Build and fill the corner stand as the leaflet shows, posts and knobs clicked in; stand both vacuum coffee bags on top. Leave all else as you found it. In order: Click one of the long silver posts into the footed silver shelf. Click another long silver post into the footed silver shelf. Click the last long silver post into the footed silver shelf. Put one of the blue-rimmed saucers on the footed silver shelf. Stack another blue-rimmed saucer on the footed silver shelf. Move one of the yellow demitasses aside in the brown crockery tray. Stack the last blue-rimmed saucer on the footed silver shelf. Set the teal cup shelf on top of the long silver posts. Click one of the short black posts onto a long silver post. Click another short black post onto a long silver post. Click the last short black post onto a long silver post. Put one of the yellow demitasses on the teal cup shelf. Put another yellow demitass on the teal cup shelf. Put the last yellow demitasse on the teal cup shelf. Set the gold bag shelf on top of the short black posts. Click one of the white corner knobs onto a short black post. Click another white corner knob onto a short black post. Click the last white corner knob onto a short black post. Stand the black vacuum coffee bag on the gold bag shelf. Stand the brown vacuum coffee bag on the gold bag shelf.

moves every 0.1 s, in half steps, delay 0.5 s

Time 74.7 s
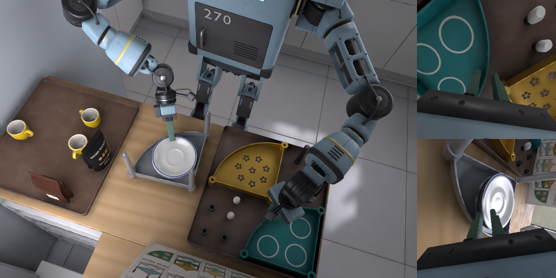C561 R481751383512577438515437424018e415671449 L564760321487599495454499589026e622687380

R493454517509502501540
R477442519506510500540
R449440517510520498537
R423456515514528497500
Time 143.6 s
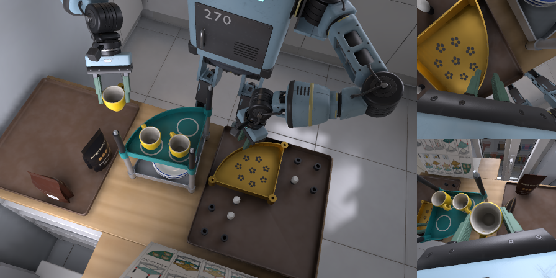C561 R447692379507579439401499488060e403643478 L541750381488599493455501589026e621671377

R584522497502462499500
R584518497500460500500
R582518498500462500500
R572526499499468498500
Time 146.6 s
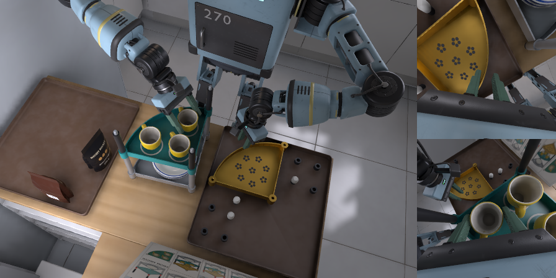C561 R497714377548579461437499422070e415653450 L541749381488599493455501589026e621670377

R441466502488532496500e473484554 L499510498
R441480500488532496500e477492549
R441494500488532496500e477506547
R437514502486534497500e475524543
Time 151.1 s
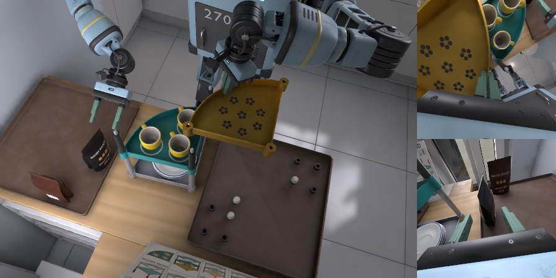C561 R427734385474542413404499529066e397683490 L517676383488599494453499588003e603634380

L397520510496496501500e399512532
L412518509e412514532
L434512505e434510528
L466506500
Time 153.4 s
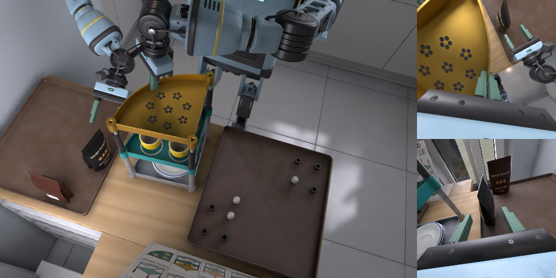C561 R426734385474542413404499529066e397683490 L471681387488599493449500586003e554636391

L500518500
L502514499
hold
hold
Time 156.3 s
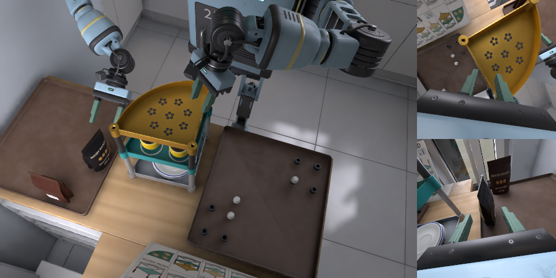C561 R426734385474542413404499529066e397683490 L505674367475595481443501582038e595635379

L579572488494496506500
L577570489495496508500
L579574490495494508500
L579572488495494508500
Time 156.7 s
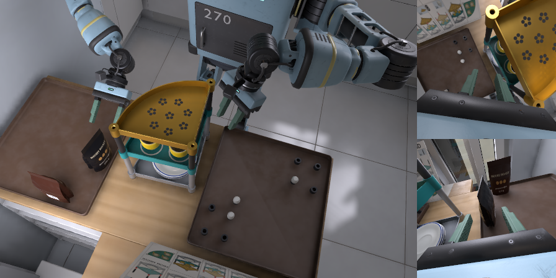C561 R426733385474542413404499529066e397683490 L522689364469592475440501580038e616644379

L577572489495496508500
L577574489494496506500
L579572490494496506500
L579572490495496508500
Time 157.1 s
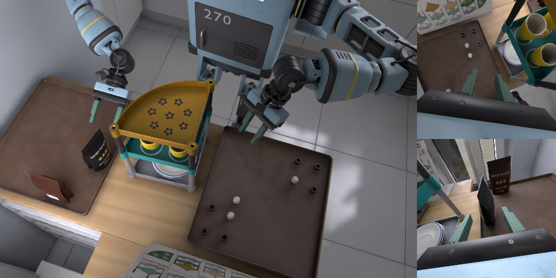C561 R426734385474542413404499529066e397683490 L539705362465589471437501578038e635655384

L579572488495496508500
L579574488493494509500
L579572488493494509500
L579572490494496506500
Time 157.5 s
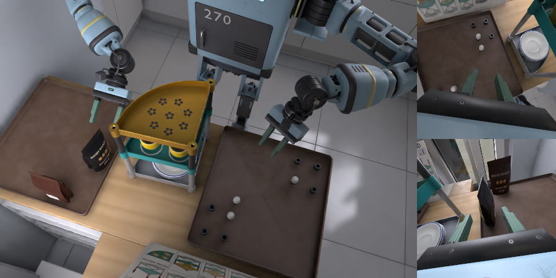C561 R426734385474542413404499529066e397683490 L556720359461585465434501576038e652665395

L569562490494496506500
L555550493496496506500
L532530495
L512510498
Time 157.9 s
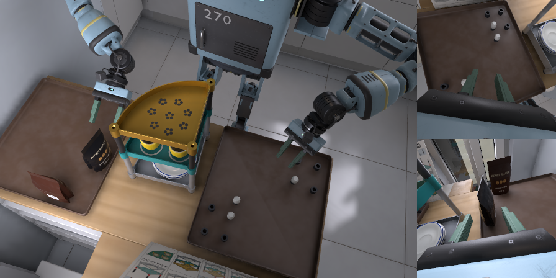C561 R426734385474542413404499529066e397683490 L573736356457581460432500573038e664670409

hold
hold
hold
hold
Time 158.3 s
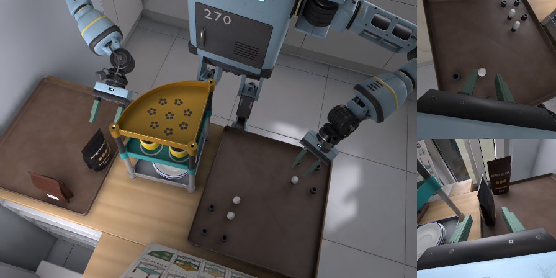C561 R426734385474542413404499529066e397683490 L588749354454577455430499571038e669672418

hold
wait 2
L498500501
hold
hold
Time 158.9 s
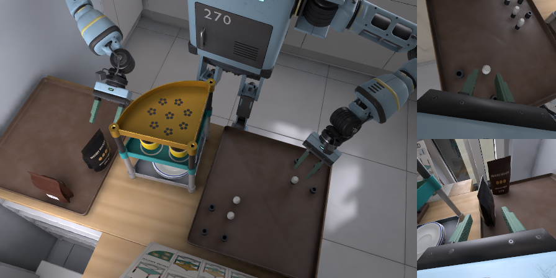C561 R426734385474542413404499529066e397683490 L589751354454577455430499571038e670672418

hold
L490512491
L480526480
L476532475
L479530478e476508462
L488518490497500499500e485500476
L497506497e495500491
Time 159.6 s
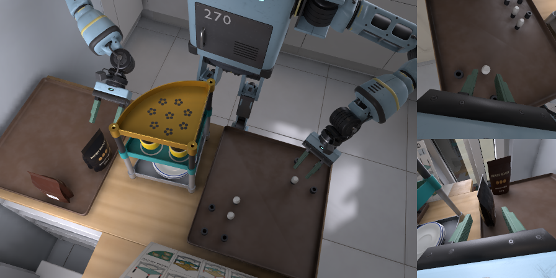C561 R426734385474542413404499529066e397683490 L589751354454577455430499571038e670672418

L501500502500500500500
L500500500500500500462
hold
hold
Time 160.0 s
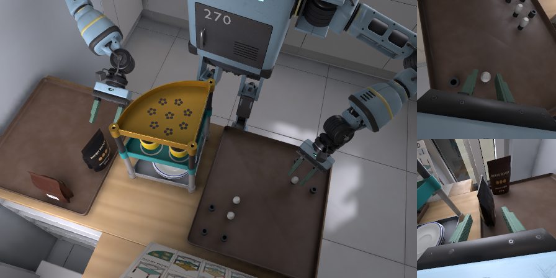C561 R426734385474542413404499529066e397683490 L584757350454577455430499571038e665674410

hold
hold
hold
hold
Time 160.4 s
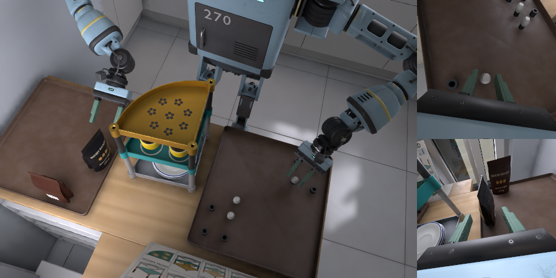C561 R426734385474542413404499529066e397683490 L584757349454576454430500571030e664674409

L500478500
L493456498502500499500
L472436499502502499500
L449428501
L435424502500502500500
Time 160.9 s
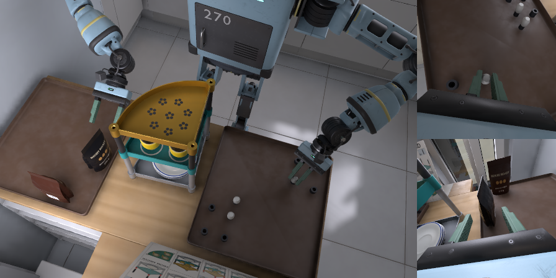C561 R426734385474542413404499529066e397683490 L584757349454576454430500571020e664674409

L429422503500502500500
L427418503501504502500
L428416501
L429418503500502500500e463472456
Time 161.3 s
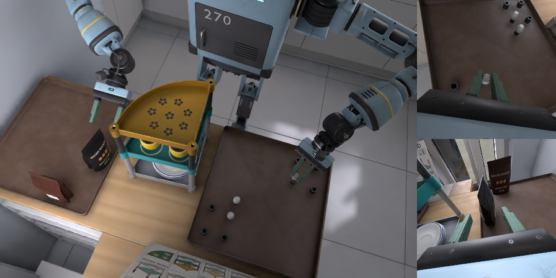C561 R426734385474542413404499529066e397683490 L582749349454577455430500571020e665672410

L429418503500502500500e456466454
L426418501500504500500e451464454
L428420501500504500500e448464455
L429420503
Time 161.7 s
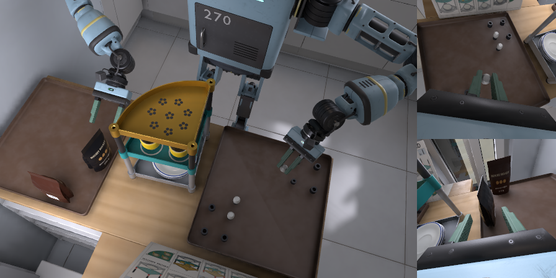C561 R426734385474542413404499529066e397683490 L567732350453577456431500573020e661670404

L429416503498502501500
L427416503
L426418501500504500500
L426420501e431450474
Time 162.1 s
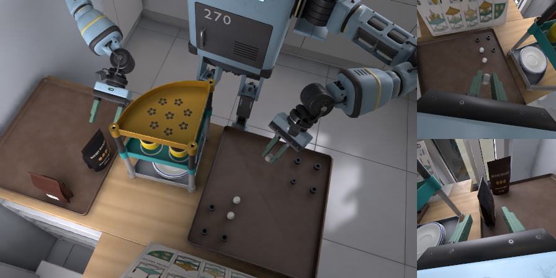C561 R426734385474542413404499529066e397683490 L552715351452577458433499574020e652663394

L426422501500502500500e429448479
L418430504498502501500e420454480
L410444503498504501500e412462481
L401458504498504501500e407468483
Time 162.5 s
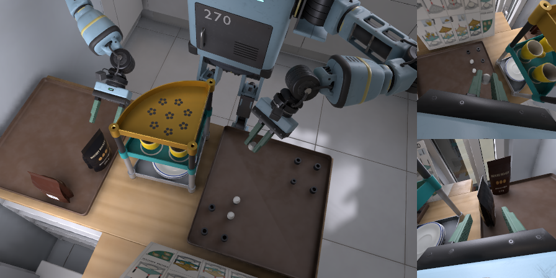C561 R426734385474542413404499529066e397683490 L536697351451577458434500575020e639655386

L397470503498504501500e402476487
L393486503500504500500e396486489
L393494503500504500500e397492497
L391500505498504501500e396496501
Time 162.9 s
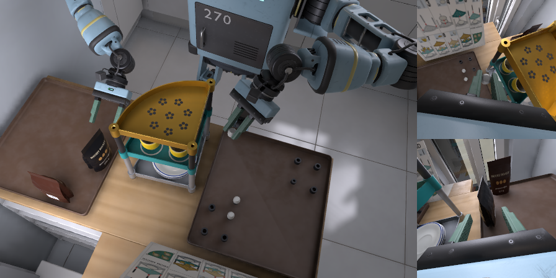C561 R426734385474542413404499529066e397683490 L520681352451577459436500577020e623645381

L391498505499504503500e396498508
L391502504500504500500e394506513
L391498504498506501500e393508522
L393498505e396510529
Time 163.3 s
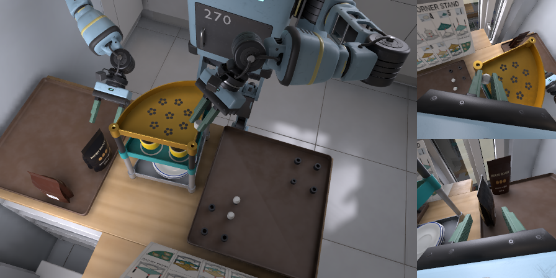C561 R426734385474542413404499529066e397683490 L498674353450577461438500579020e602639378

L395498504499504503500e396514536
L410500503e407516538
L430498502498504501500e428512537
L464498500498502501500
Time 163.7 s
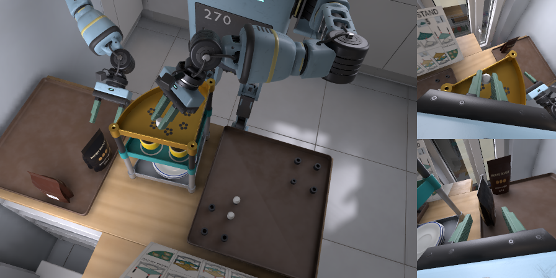C561 R426734385474542413404499529066e397683490 L474674354449577463441499581020e579639379

hold
hold
hold
L500500500
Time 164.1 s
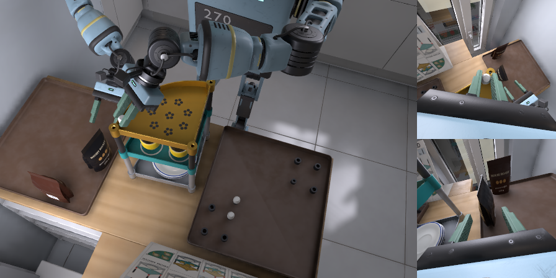C561 R426734385474542413404499529066e397683490 L452674355447577464443499582020e557642387

hold
hold
L500500500
hold
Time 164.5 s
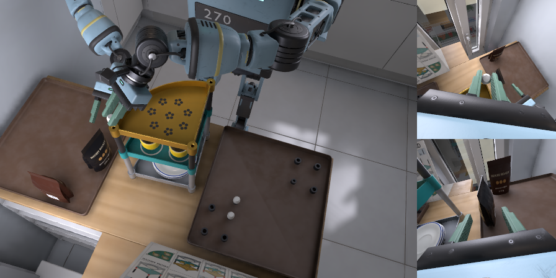C561 R426734385474542413404499529066e397683490 L448674355447577464444500583020e552642389

hold
hold
hold
L499500498
hold
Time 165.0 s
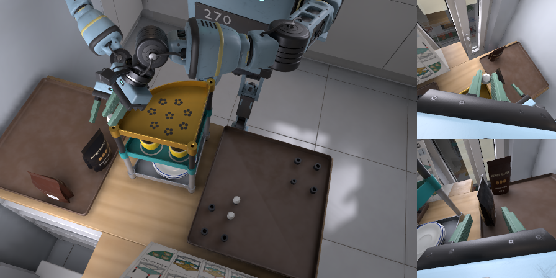C561 R426734385474542413404499529066e397683490 L447674355447577464444500583020e552642389

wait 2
L499506496
L497512492
L498518494
L499520496
L500520500
L500520500
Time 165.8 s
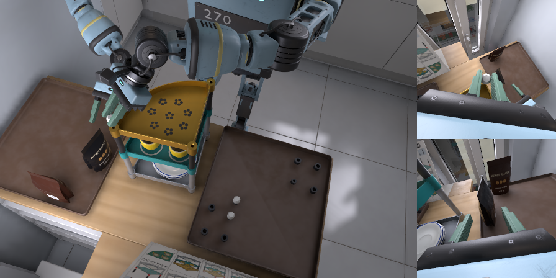C561 R426734385474542413404499529066e397683490 L447674355447577464444500583020e551643390

L499522498
L500522500
L500528500
L499536498
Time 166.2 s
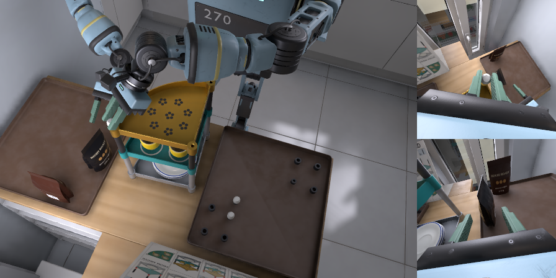C561 R426734385474542413404499529066e397683490 L447677354447577464444500583020e551645389

hold
L499534498
hold
hold
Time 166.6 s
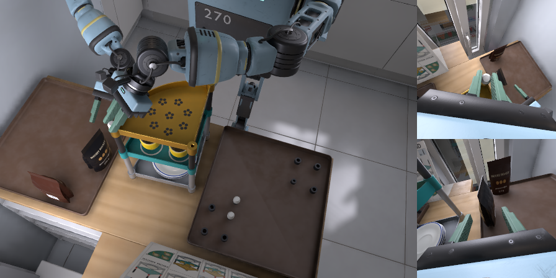C561 R426734385474542413404499529066e397683490 L447680354446576464444500583020e552646388

L499518498
L497506499504500494514
L497504499
hold
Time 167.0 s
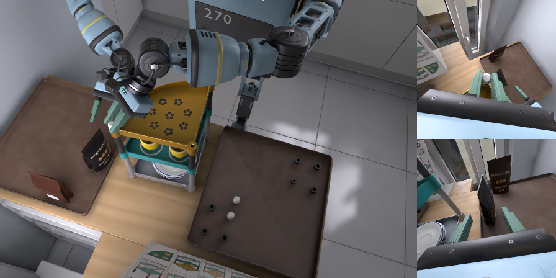C561 R427734385474542413404499529066e398683490 L447681354445575463444500583020e553647388

L499502503499500498500
L503494503
L519474510500498500500
L539456514502494499504e537462491
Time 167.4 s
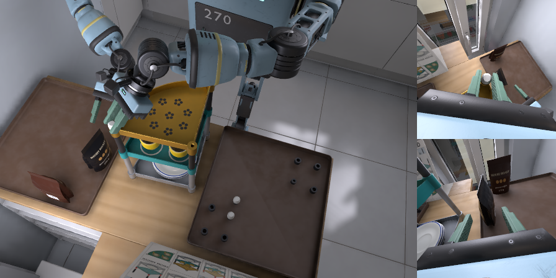C561 R426734385474542413404499529066e397683490 L447681354446576464444499583030e552647388

L568458505504486499500e556456484
L590476491507476495500e569464479
L603488478509468497500e573472478
L604502471509464497500e570480481
